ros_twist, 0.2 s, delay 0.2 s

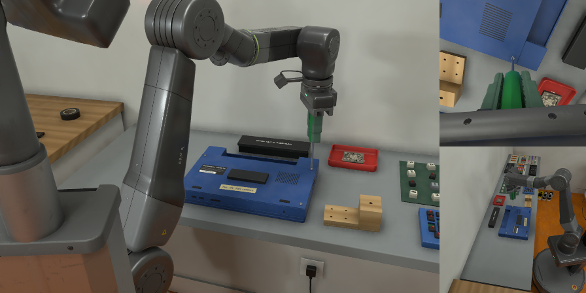R 435 -396 966, 0 1 -100, 99 10 0, 24. Base. Camera -486 -192 1438, 88 3 -47, 0 -100 -5

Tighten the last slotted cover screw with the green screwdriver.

twist: {linear: {x: 0.000, y: 0.004, z: 0.000}, angular: {x: 0.00, y: -0.02, z: -2.11}}
gripper: {position: 0.000}
cmd_vel: {linear: {x: 0.000, y: 0.000}, angular: {z: 0.00}}
